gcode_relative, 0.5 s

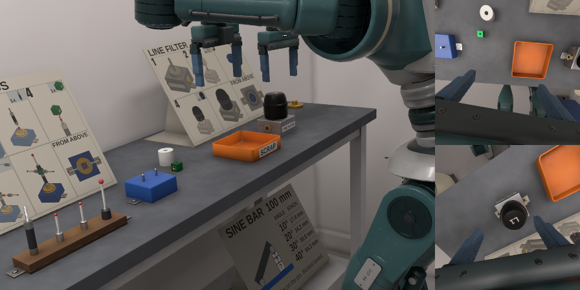R 451 -71 166, 0 1 -100, 12 99 0, 91. L 400 202 213, 0 0 -100, 0 -100 0, 110. Base. Camera -503 1033 428, 71 -64 -30, -68 -73 -8

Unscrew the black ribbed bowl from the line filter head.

T1 G91 G1 X11.0 Y17.0 Z-12.7 A0.0 B-0.2 C-18.8 S87.7
